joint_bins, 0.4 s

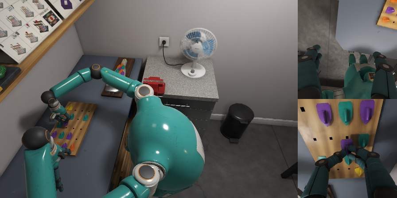R joints 116 59 -86 80 99 -90 54, 586 -220 70, 0 -10 -99, 99 -16 1, 1, tips 0 -9 145, 12 10 146, -12 8 146. L joints 123 72 -54 108 -59 115 -16, 400 189 282, 0 0 -100, 0 -100 0, 126, tips 0 75 145, 12 -74 147, -12 -74 147. Torso joints 412. Base. Camera 53 495 1002, 0 -69 -73, -100 2 -2

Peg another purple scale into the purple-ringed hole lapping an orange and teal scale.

137 171 128 161 136 117 121 0 128 128 128 128 128 128 128 128 128 128 128 128 128 128 128 128 255 128 128 128 128 128 128 128 128 128 128 128 128 128
